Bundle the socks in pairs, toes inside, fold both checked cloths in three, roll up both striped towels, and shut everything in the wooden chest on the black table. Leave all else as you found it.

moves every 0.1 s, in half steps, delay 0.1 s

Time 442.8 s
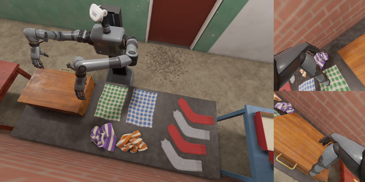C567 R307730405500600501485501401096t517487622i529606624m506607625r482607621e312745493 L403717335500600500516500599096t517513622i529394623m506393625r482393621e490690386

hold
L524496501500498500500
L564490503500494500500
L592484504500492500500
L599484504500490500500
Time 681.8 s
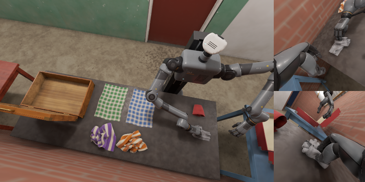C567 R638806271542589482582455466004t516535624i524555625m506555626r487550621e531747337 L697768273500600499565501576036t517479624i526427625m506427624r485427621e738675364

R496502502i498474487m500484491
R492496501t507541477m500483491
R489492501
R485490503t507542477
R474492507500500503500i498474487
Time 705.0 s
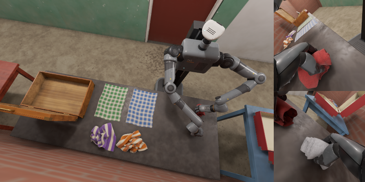C567 R635804272500600500598500478022t516526623i525563624m506565624r486559621e566733348 L654802324500600500599500485022t517474624i525436625m506436625r486442621e744723368

R499460502 L500460497r500502499
R500460500e485476493 L500462497
R496460499500502500500 L500460484500496500500i500502500m500501500e502476497
R486460502500508500500 L503460467500488500500e501478496
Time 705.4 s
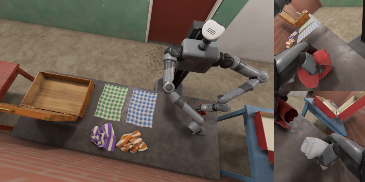C567 R635796272500600500597500478022t516526623i525563624m506565624r486558621e561729347 L654794323500600500599500485020t517473624i525437625m506437624r487443621e745718368

R480460502501512498500 L505458455500484500500e498482493
R476458501500512500500 L506458451500482500500
R477458500502512501500 L506458451500480500500
R479460501502514501500 L506460451500480500500
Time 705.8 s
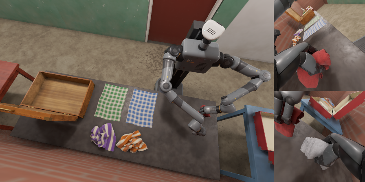C567 R630787273500600500595500470022t516526623i525563624m506565624r486558621e553725347 L655785313500600500600500497020t517473624i525437625m506437625r487443621e744715366

R479460501500514500500 L505458453500482500500
R479458501500512500500 L505458453500482500500
R479458501500512500500 L505458453500482500500
R479460501500512500500 L506458451498482499500
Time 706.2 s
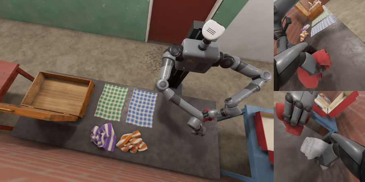C567 R626778273500600500592500460022t516526623i525563624m506565624r486558621e546720349 L656776303500600500599500511020t517473624i525437625m506437625r487443621e743714364

R480466499500512500500 L503464448498480499500
R484472498501512498500 L494474444500480500500
R487480494501512498500 L488482442499480502500
R488482493502510501500 L486484440497480500500
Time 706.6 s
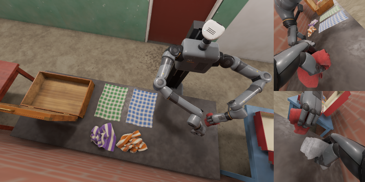C567 R622771272501600500588499452022t516526623i525563624m506565624r486558621e542718350 L656769291500600500597500525020t516473624i525437625m506437625r487443621e740715359

R489482494502510501500 L488482442498480499500
R491482495500510500500 L488482444500480500500
R489482494500510500500 L486482443500480500500e475504470
R487480494500510500500 L486482440498480499500e472500468
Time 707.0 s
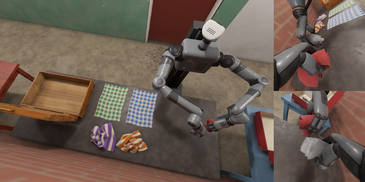C567 R620768271500600500584500446022t516526623i525563624m506565624r486558621e541715350 L653765279500600501592500540020t516473624i525437625m506437625r487443621e734717352

R487482494500510500500e489480504 L486482440497480500500
R489482494500510500500e493484502 L488482442499480502500
R489480494500510500500e492486504 L488482442500480500500
R489482494500510500500e491488505 L488482442498480499500
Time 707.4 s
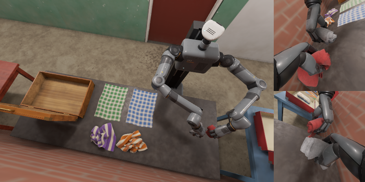C567 R617764269500600500579500439022t516526623i525563624m506565624r486558621e539712351 L651761266500600501585500553020t516473624i525437625m506437625r487443621e727718345

R488482496500510500500e495492503 L486482443498480499500
R489480494500512500500 L486480443497480500500
R489482494500512500500 L486482443497480500500
R488486496500510500500 L488486442498480499500
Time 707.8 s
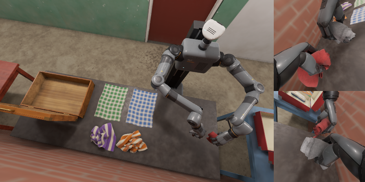C567 R615760268500600500574500433022t516526623i525563624m506565624r486558621e538710351 L648758253500600500576500565020t516473624i525437625m506437625r487443621e719717339

R491486495500508500500 L489486453498486499500
L493494479500494500500
R500496500
hold
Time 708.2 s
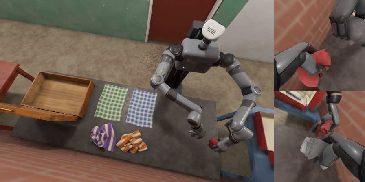C567 R613758267500600500571500429022t516526623i525563624m506565624r486558621e537710352 L646756245500600501571499571020t516473624i525437625m506437625r487443621e714717335

R502498501
hold
hold
L500500500
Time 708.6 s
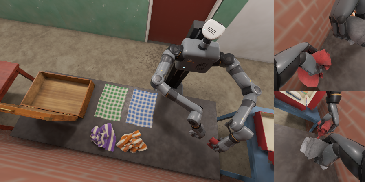C567 R614758267500600500571500430022t516526623i525563624m506565624r486558621e537710351 L646755245500600500571500571020t516473624i525437625m506437625r487443621e714717335

hold
hold
hold
hold
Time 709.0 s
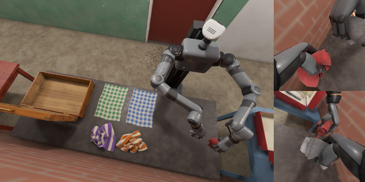C567 R614758267500600500571500430022t516526623i525563624m506565624r486558621e537710352 L646756245500600500571500571020t516473624i525437625m506437625r487443621e714717335

hold
hold
hold
hold
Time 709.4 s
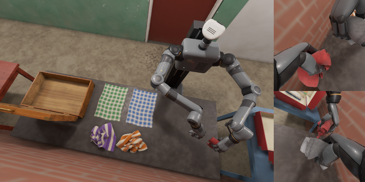C567 R614758267500600500571500430022t516526623i525563624m506565624r486558621e537710352 L646756245500600500571500571020t516473624i525437625m506437625r487443621e714717335

hold
hold
hold
B500500499
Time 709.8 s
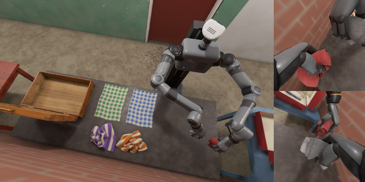C567 R614758267500600500571500430022t516526623i525563624m506565624r486558621e537710352 L646756245500600500571500571020t516473624i525437625m506437625r487443621e714717335

B500500497
B500500495
B500500492
B500500489
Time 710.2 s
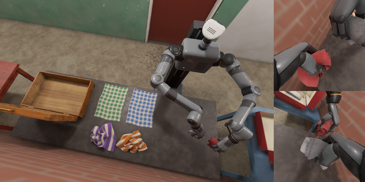C567 R612758267500600500570500429022t516526623i525563624m506565624r486558621e536710353 L645756245500600500571500570020t516473624i525437625m506437625r487443621e713717334

B500500486
B500500485
B500500484
B500500484
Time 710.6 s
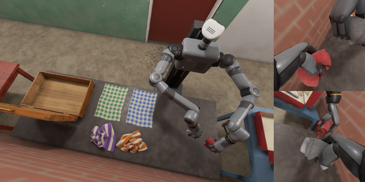C567 R606758268500600500567500426022t516526623i525563624m506565624r486558621e533710357 L637756245500600500574500567020t516473624i525437625m506437625r487443621e709717331

B500500483
B500500483
B500500483
B500500485
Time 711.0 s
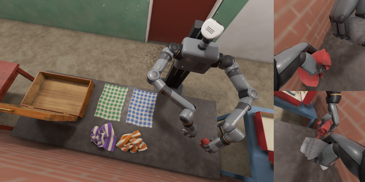C567 R597758270500600500564500423022t516526623i525563624m506565624r486558621e530710362 L628756244500600500577500563020t516473624i525437625m506437625r487443621e704717327

B500500486
B500500487
B500500488
B500500491
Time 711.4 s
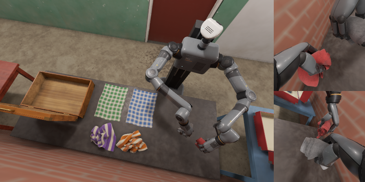C567 R591758271500600500560500420022t516526623i525563624m506565624r486558621e527710366 L620756245500600500580500560020t516473624i525437625m506437625r487443621e700717324

B500500494
B500500496
hold
B500500498
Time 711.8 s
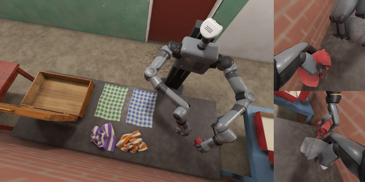C567 R588758272500600500559500419022t516526623i525563624m506565624r486558621e526710367 L617756245500600500581500559020t516473624i525437625m506437625r487443621e698717323

B500500496
B500500493
B500500491
B500500488
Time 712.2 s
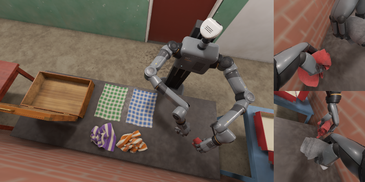C567 R586758272500600500558500418022t516526623i525563624m506565624r486558621e525710369 L614756245500600500582500558020t516473624i525437625m506437625r487443621e696717322

B500500486
B500500485
B500500484
B500500483
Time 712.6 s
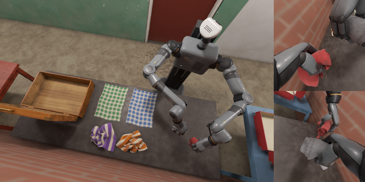C567 R579758274500600500554500416022t516526623i525563624m506565624r486558621e523710373 L607756246500600500584500554020t516473624i525437625m506437625r487443621e692717319

B500500483
B500500484
B500500484
B500500485
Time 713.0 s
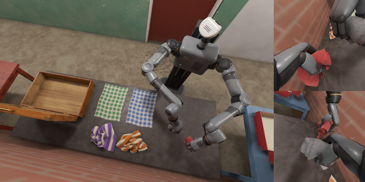C567 R572758277500600500550500413022t516526623i525563624m506565624r486558621e520710379 L598756247500600500587500550020t517473624i525437625m506437625r487443621e686717316

B500500487
B500500489
B500500491
B500500493
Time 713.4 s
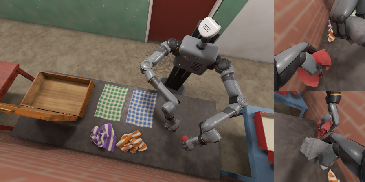C567 R566758279500600500547500412022t516526623i525563624m506565624r486558621e518710383 L591756248500600500588500547020t517473624i525437625m506437625r487443621e682717314

B500500496
hold
B500500498
B500500496
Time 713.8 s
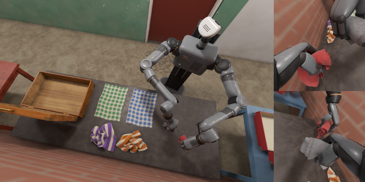C567 R564758280500600500546500411022t516526623i525563624m506565624r486558621e518710384 L589756249500600500589500546020t517473624i525437625m506437625r487443621e681717313

B500500493
B500500490
B500500488
B500500486
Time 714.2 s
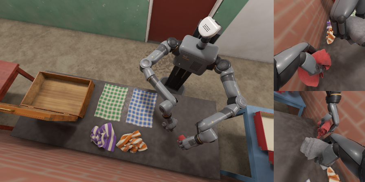C567 R561758281500600500544500410022t516526623i525563624m506565624r486558621e517710386 L585756250500600500590500544020t517473624i525437625m506437625r487443621e678717312

B500500485
B500500484
B500500484
B500500483
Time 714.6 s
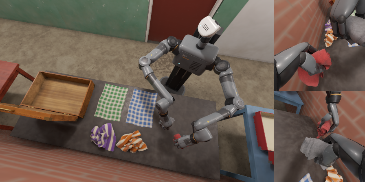C567 R554758285500600500540500408022t516526623i525563624m506565624r486558621e515710392 L577756252500600500592500539020t517473624i525437625m506437625r487443621e672717310

B500500483
B500500484
B500500486
B500500487
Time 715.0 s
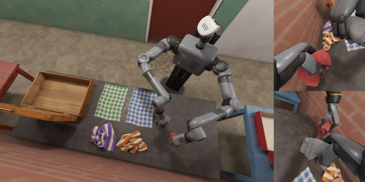C567 R547758288500600500535500406022t516526623i525563624m506565624r486558621e513710397 L568756255500600500594500535020t517473624i525437625m506437625r487443621e666717308

B500500489
B500500491
B500500494
B500500496
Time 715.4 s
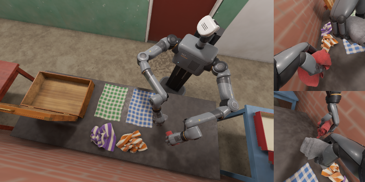C567 R543758291500600500532500405022t516526623i525563624m506565624r486558621e512710401 L562756257500600500595500532020t517473624i525437625m506437625r487443621e663717307

hold
B500500498
B500500496
B500500493
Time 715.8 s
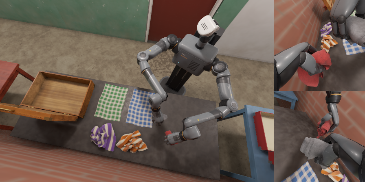C567 R542758292500600500531500405022t516526623i525563624m506565624r486558621e512710401 L561756257500600500595500531020t517473624i525437625m506437625r487443621e662717307

B500500490
B500500487
B500500486
B500500485
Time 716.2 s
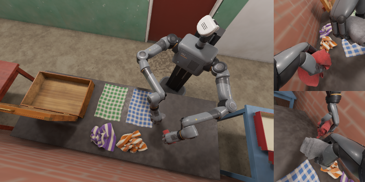C567 R538758294500600500528500404022t516526623i525563624m506565624r486558621e511710405 L556756259500600500596500528020t517473624i525437625m506437625r487443621e658717305

B500500484
B500500483
B500500483
B500500483
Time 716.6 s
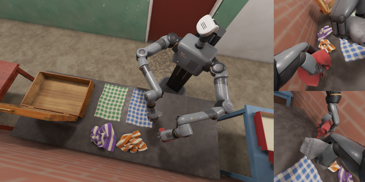C567 R531758299500600500524500403022t516526623i525563624m506565624r486558621e510710411 L548756263500600500597500524020t517473624i525437625m506437625r487443621e652717304

B500500484
B500500486
B500500488
B500500489
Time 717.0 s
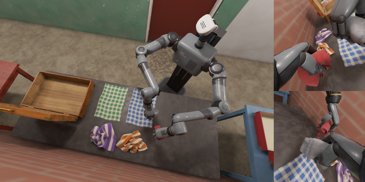C567 R525758304501600500519500402022t516526623i525563624m506565624r486558621e509710416 L540756267500600500598500519020t517473624i525437625m506437625r487443621e646717303

B500500491
B500500494
hold
B500500499
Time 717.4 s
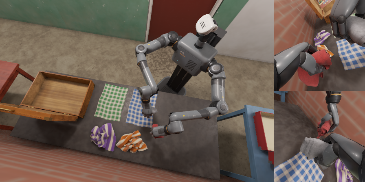C567 R522758306501600500517500401022t516526623i525563624m506565624r486558621e509710419 L536756269500600500599500517020t517473624i525437625m506437625r487443621e644717303

B500500498
B500500495
B500500492
B500500489
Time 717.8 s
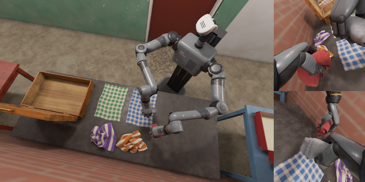C567 R521758307500600500516500401022t516526623i525563624m506565624r486558621e509710420 L535756270500600500599500516020t517473624i525437625m506437625r487443621e642717303

B500500487
B500500485
B500500484
B500500484
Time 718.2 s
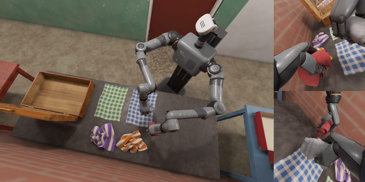C567 R516758311500600500512500401022t516526623i525563624m506565624r486558621e509710425 L529756274500600500599500512020t517473624i525437625m506437625r487443621e637717302

B500500484
B500500483
B500500483
B500500484
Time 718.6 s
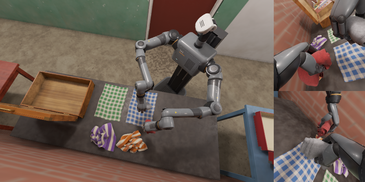C567 R511758317500600500507500400022t516526623i525563624m506565624r486558621e509710431 L521756279500600500600500507020t517473624i525437625m506437625r487443621e630717302

B500500486
B500500488
B500500490
B500500492
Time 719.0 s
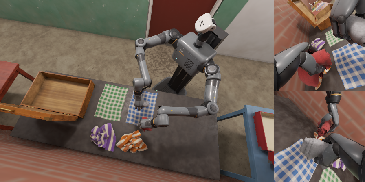C567 R506758322501600500503500400022t516526623i525563624m506565624r486558621e509710436 L515756284500600500600500503020t517473624i525437625m506437625r487443621e626717302

B500500494
hold
B500500499
B500500498
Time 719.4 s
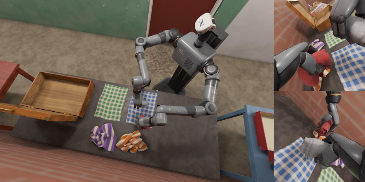C567 R505758324501600500501500400022t516526623i525563624m506565624r486558621e509710437 L513756285500600500600500501020t517473624i525437625m506437625r487443621e624717302

B500500495
B500500492
B500500489
B500500487
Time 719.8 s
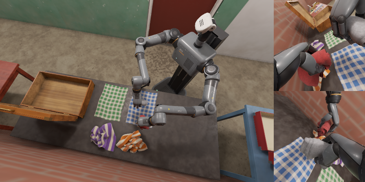C567 R503758326500600500500500400022t516526623i525563624m506565624r486558621e509710440 L510756287500600500600500500020t517473624i525437625m506437625r487443621e622717302

B500500485
B500500484
B500500483
B500500483
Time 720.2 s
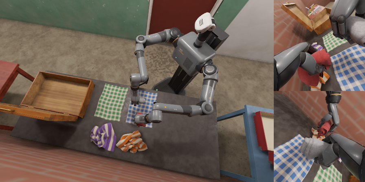C567 R498758332500600500495500400022t516526623i525563624m506565624r486558621e510710445 L504756293500600500600500495020t517473624i525437625m506437625r487443621e615717303

B500500484
B500500484
B500500485
B500500486
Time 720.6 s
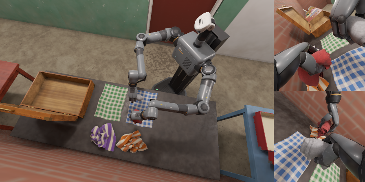C567 R494758338500600500490500400022t516526623i525563624m506565624r486558621e511710451 L497756299500600500600500490020t517473624i525437625m506437625r487443621e609717304

B500500487
B500500489
B500500492
B500500495
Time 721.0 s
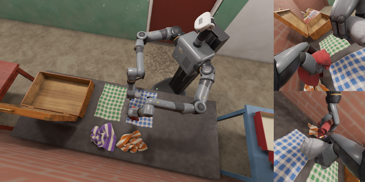C567 R490758343500600500487500401022t516526623i525563624m506565624r486558621e512710455 L493756304500600500599500487020t517473624i525437625m506437625r487443621e605717304

hold
B500500499
B500500498
B500500495
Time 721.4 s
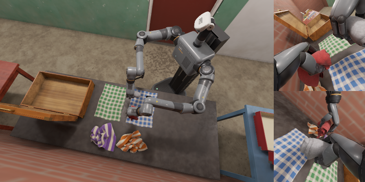C567 R490758344500600500486500401022t516526623i525563624m506565624r486558621e512710456 L492756305500600500599500486020t517473624i525437625m506437625r487443621e604717304

B500500491
B500500489
B500500487
B500500486
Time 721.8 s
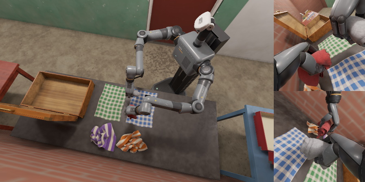C567 R488758348500600500484500401022t516526623i525563624m506565624r486558621e513710459 L489756308500600500599500483020t517473624i525437625m506437625r487443621e601717305

B500500484
B500500483
B500500483
B500500483
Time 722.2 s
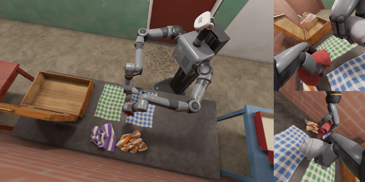C567 R484758355500600500479500402022t516526623i525563624m506565624r486558621e514710465 L483756315500600500598500479020t517473624i525437625m506437625r487443621e595717307

B500500484
B500500484
B500500485
B500500487
